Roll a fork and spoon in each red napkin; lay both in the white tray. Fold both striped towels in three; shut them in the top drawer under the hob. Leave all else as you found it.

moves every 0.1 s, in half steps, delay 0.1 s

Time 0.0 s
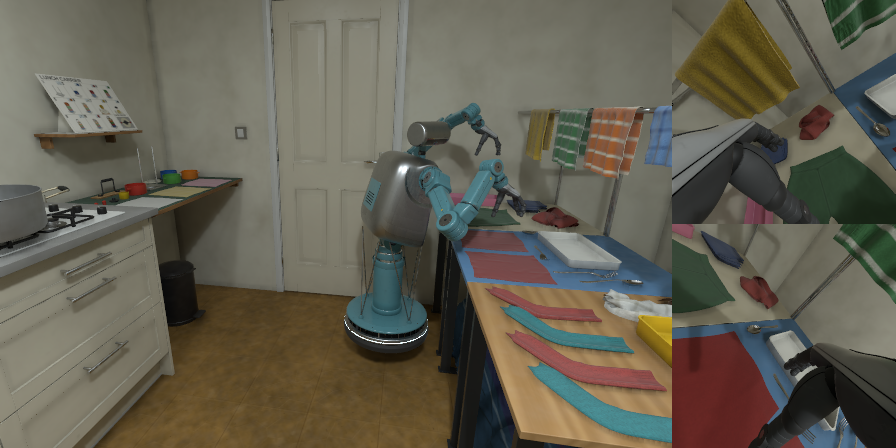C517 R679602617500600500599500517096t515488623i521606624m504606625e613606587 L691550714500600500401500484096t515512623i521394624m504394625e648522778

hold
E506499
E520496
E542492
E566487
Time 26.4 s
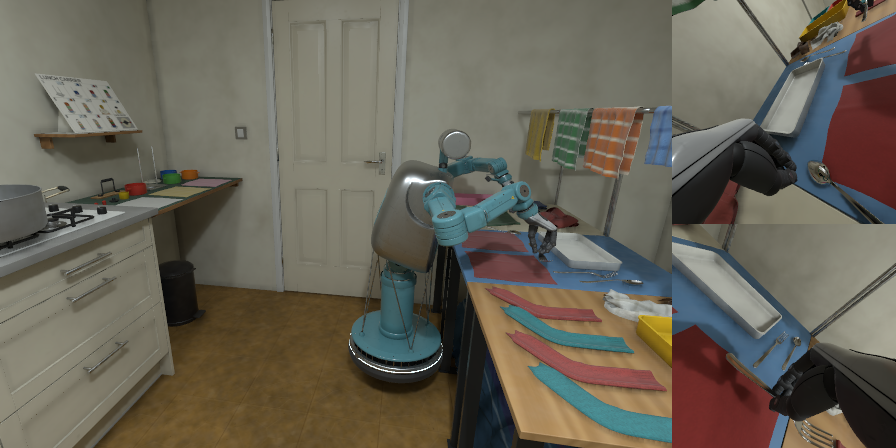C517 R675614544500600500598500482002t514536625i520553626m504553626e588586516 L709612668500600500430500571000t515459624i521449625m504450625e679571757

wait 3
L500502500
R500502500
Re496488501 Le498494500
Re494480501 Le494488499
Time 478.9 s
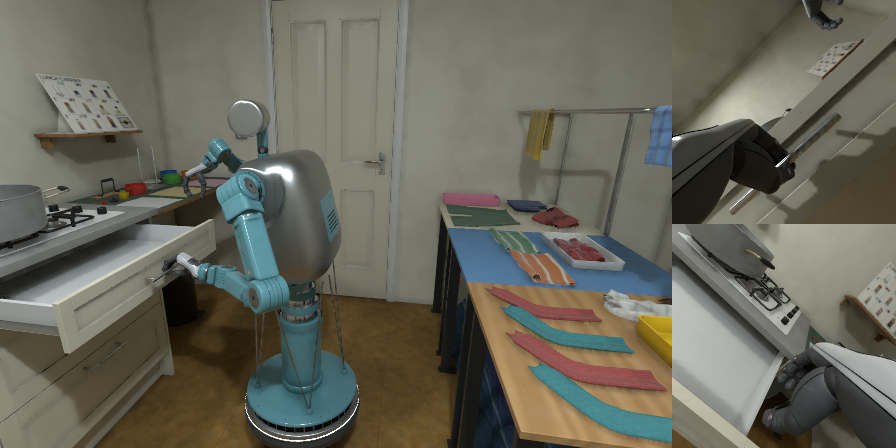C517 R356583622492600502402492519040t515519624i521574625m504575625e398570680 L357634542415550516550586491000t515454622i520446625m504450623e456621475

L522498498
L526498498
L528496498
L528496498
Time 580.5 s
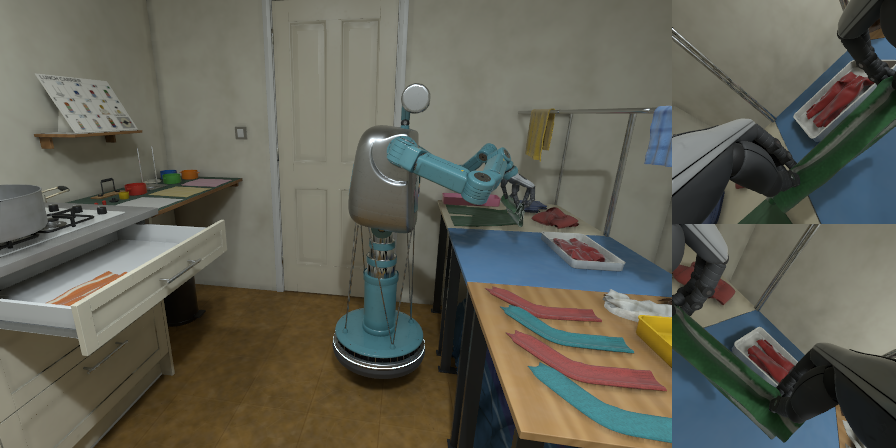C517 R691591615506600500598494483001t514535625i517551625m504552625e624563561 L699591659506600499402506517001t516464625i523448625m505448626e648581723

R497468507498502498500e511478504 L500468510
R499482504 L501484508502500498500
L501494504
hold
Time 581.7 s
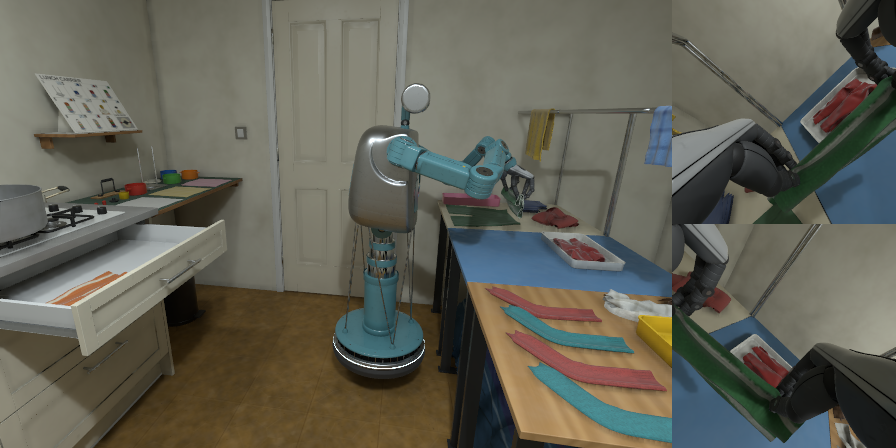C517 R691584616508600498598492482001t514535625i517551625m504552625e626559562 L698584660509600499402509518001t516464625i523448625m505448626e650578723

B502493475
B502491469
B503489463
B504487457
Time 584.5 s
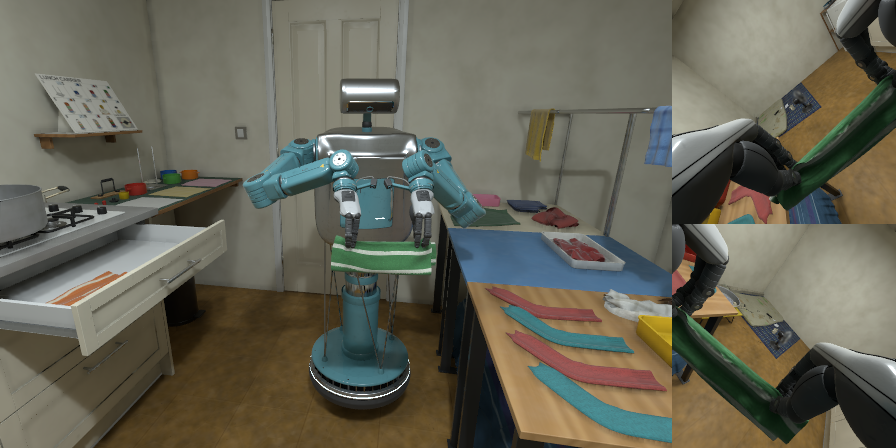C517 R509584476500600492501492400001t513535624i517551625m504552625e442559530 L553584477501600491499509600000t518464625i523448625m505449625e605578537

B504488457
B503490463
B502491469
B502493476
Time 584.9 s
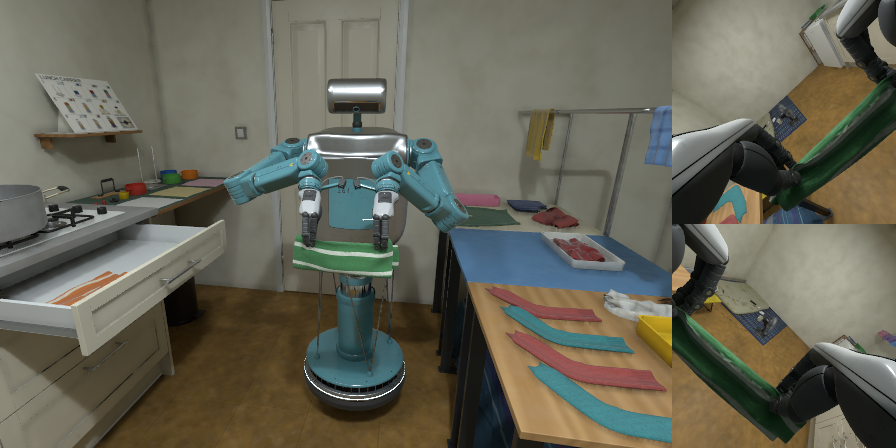C517 R484584479499600492488492401001t513535624i517551625m504552625e426559541 L528584473499600491512509599000t519464625i523448625m505449625e588578526

B502495482
B501497489
B500499495
B501500496
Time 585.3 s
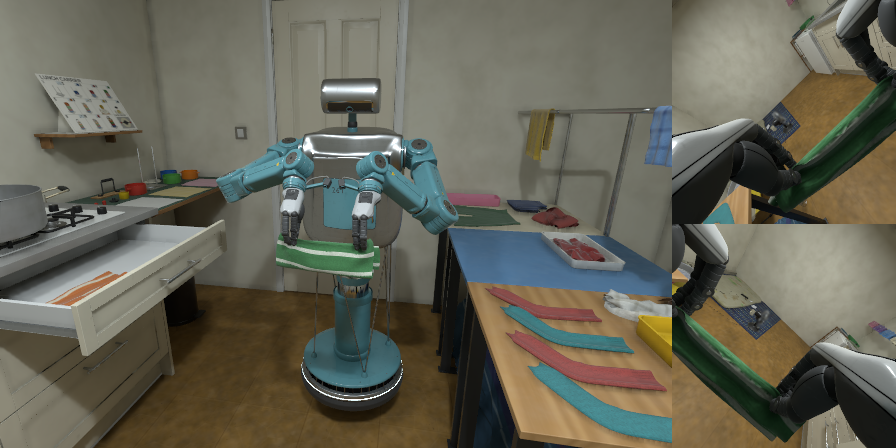C517 R473584481499600492482492402001t513535624i517551625m504552625e419559546 L517584473499600491518509598000t519464625i523448625m505449625e580578522

B504500492
B507500485
B509500478
B512500472
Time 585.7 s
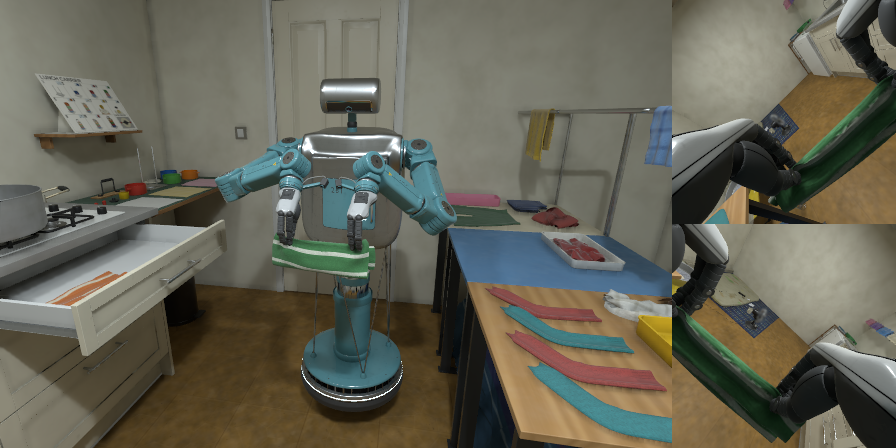C517 R470584481498600492479492403001t513535624i517551625m504552625e417559547 L514584472498600491521509597000t519464625i523448625m505449625e578578519

B515501465
B517501459
B519500454
B521500449
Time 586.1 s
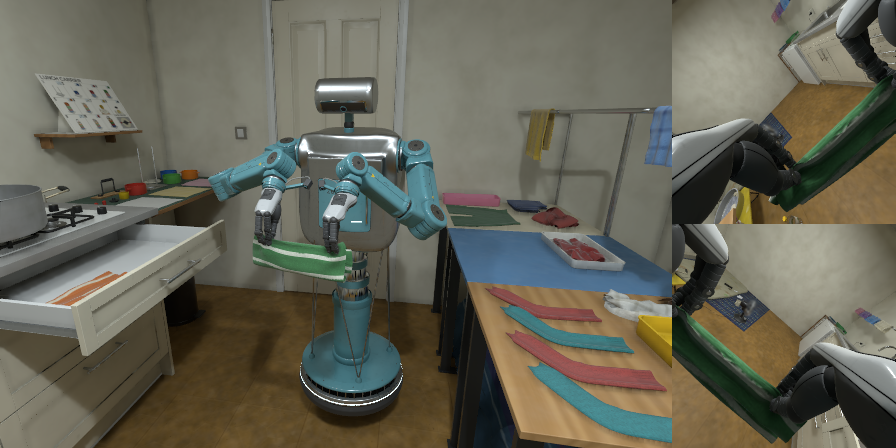C517 R455584480497600492469492405001t513535624i517551625m504552625e409559552 L498584467498600492531509595000t519464625i523448625m505449625e566578507

B524500444
B526500439
B527499434
B529499430
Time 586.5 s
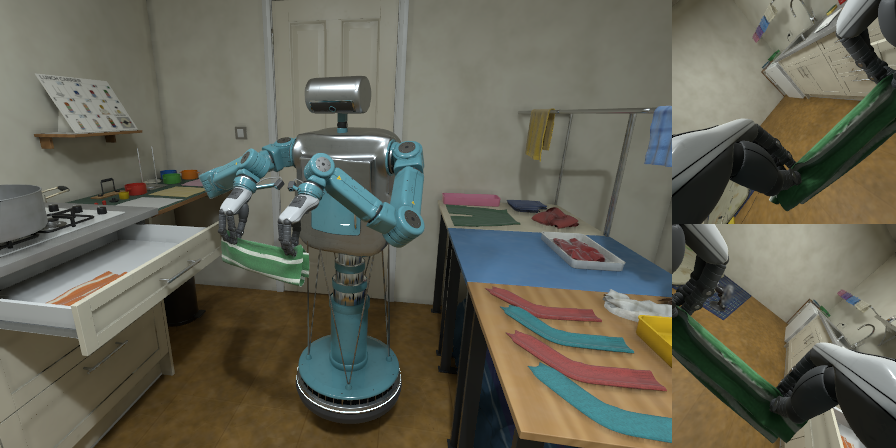C517 R431584483496600493453492412001t513535624i517551625m504552625e398559562 L470584463496600492547509588000t519464625i523448625m505449625e545578490

B530500428
B532500425
B533499422
B533499420
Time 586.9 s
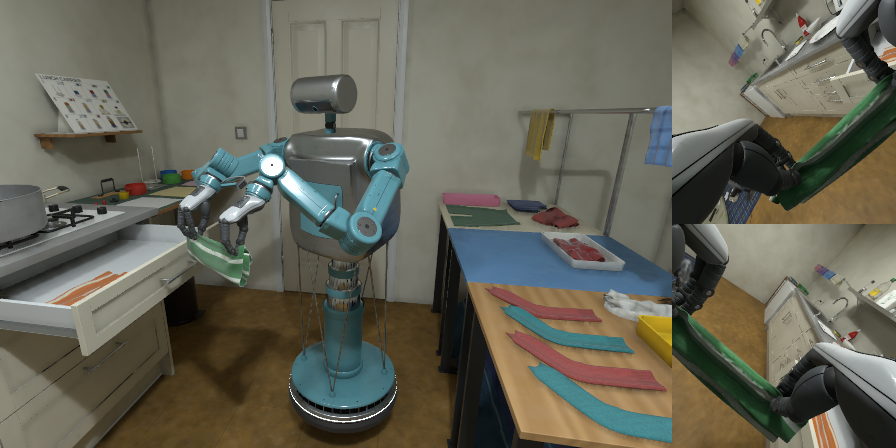C517 R400584494495600494435492425001t513535624i517550625m504552625e386559578 L434584465495600493565509575000t519463625i523448625m505449625e513578475

B534499419
B534499418
B534499418
B534499418
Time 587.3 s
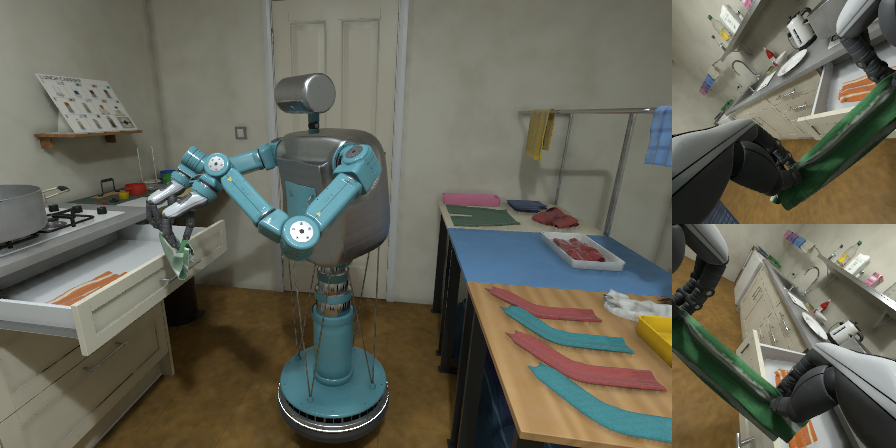C517 R370584513493600495418492443001t513535624i517550625m504552625e377559598 L396584477493600495582509557000t519463625i523448625m505449625e474578467

B534499418
B534499419
B533500422
B532500424
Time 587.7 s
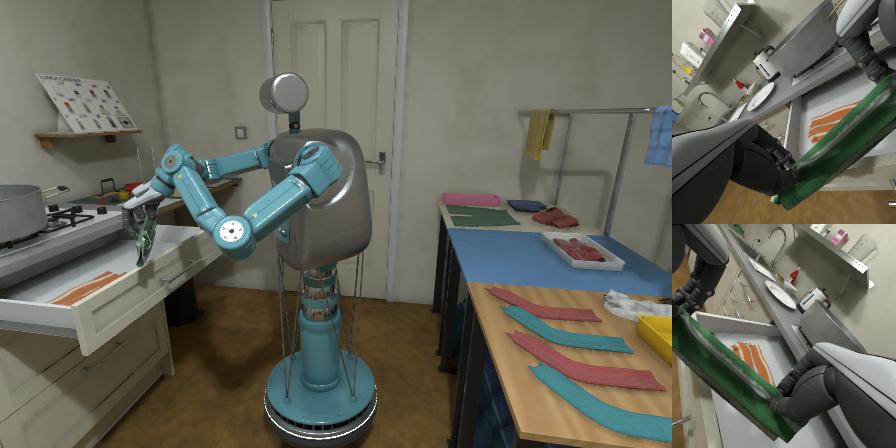C517 R345584540492600497406492466001t513535624i517550625m504552625e374559620 L361584498492600497594509534000t519463625i523448625m505449625e434578469

B530499427
B529499430
B528500434
B526500438
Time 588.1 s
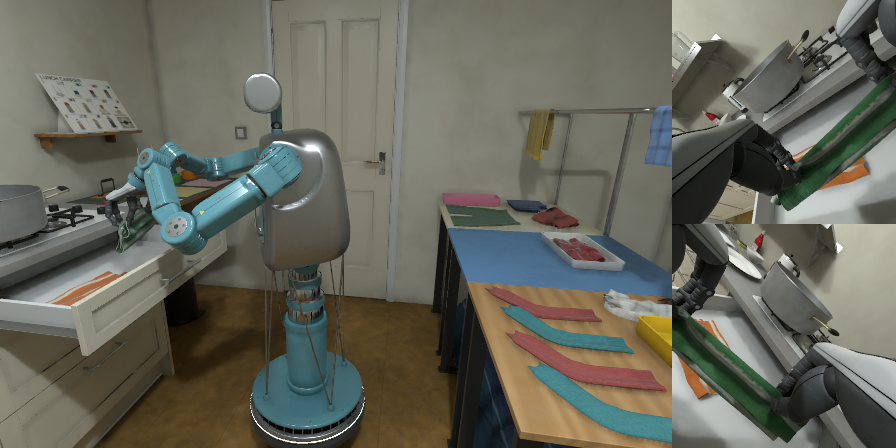C517 R329584568492600499401492488001t513535624i517550625m504552625e375559640 L335584524492600499599509512000t519463625i523448625m505449625e400578479

B524500443
B522500447
B520500452
B517500458
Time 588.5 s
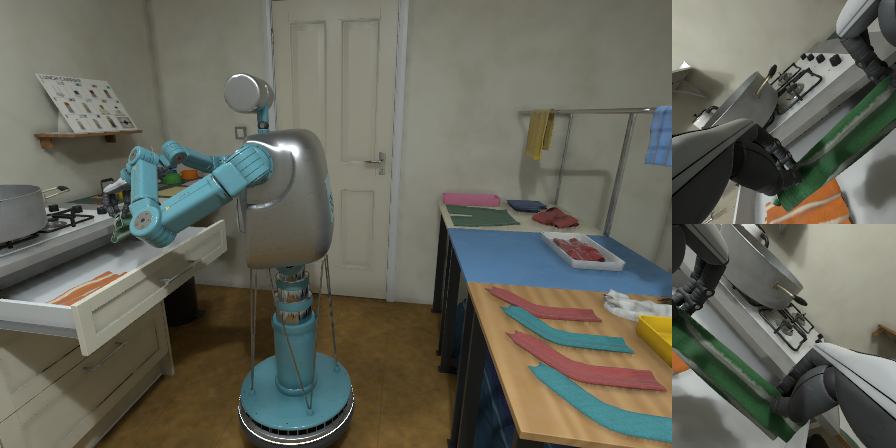C517 R322584593492600500401492506001t513535624i517550625m504552625e380559655 L319584549491600500599509494000t519463625i523448625m505449625e375578492

B515500465
B512500471
B510501477
B507501483
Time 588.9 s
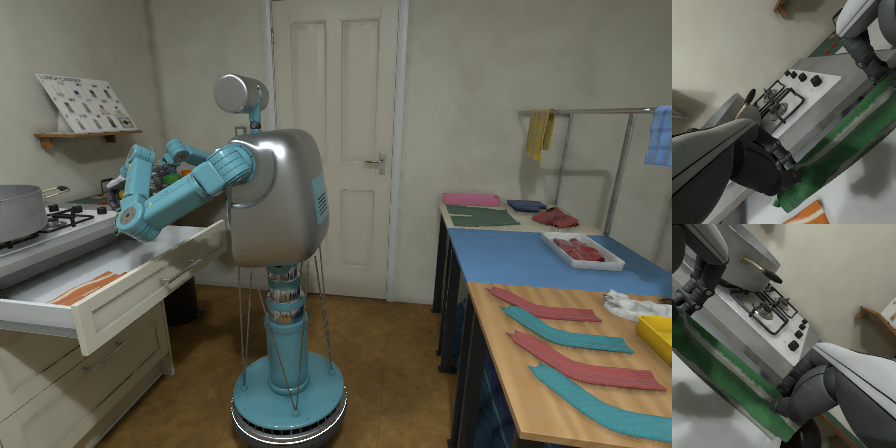C517 R319584609492600501402492518001t513535624i517550625m504552625e384559664 L312584565491600501598509482000t519463625i523448625m505449625e360578503

B504500489
hold
hold
hold
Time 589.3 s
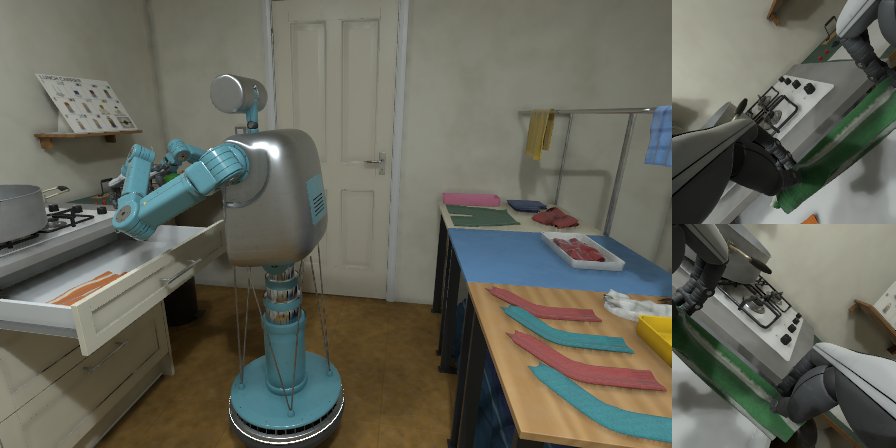C517 R319584615492600502403492521001t513535624i517550625m504552625e386559667 L310584571491600501597509479000t519463625i523448625m505449625e356578506

hold
hold
hold
hold
R498510502 L497510496500500498500
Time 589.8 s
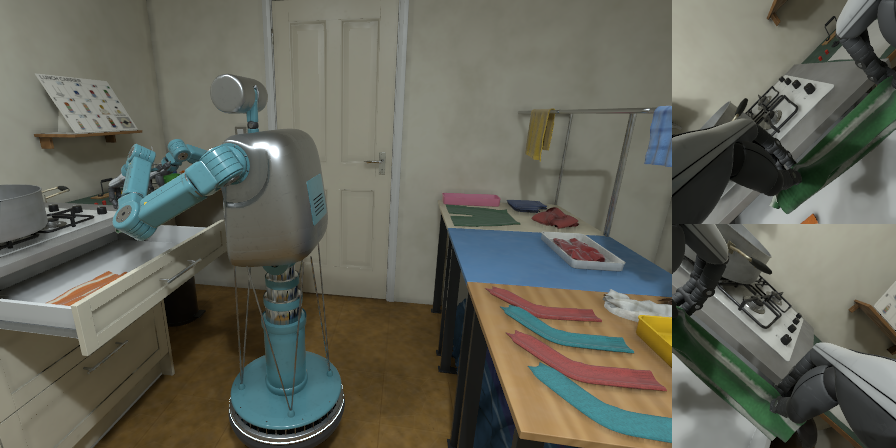C517 R319584614492600502403492521001t513535624i517550625m504552625e386559667 L310584571491600502597509479000t519463625i523448625m505449625e356578506

R496520503500500498500 L495520497
R493532504499500496500 L493532497499500496500
R491540504499498496500 L493542497499498494500
R491548504499498494500 L493550497499498494500
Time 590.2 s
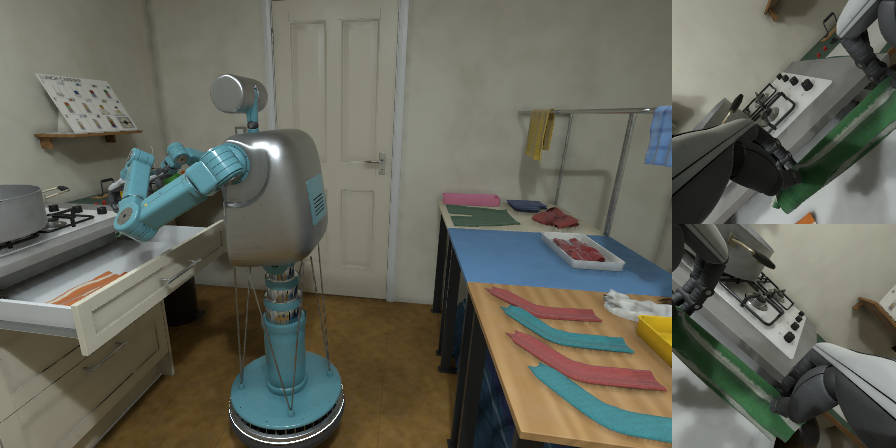C517 R318589614494600501402493521001t513535624i517550625m504552625e386561667 L309588571494600501598506479000t519463625i523448625m505449625e357579506

R491554504499498494500 L494554499499498494500
R491556504501498494500 L493558497498498492500
R493558504500498492500 L493558497498498492500
R493558504498500492500 L493558497497498495500
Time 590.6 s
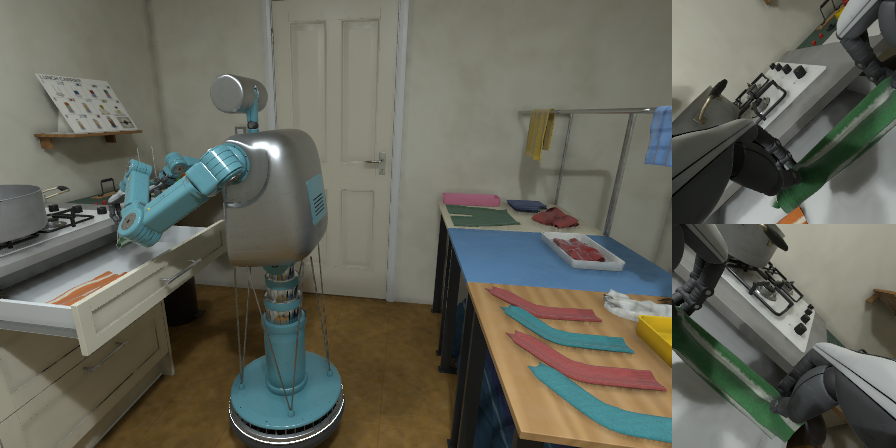C517 R316600615498600501402498519001t513535624i517550625m504552625e387565666 L308600571499600501598501480000t519463625i523448625m505449625e360583505

R495558503499500494500 L496558499497498496500
R495556505e508516498 L496558499
R497556505 L495558497500500498500
R498558502 L497558496
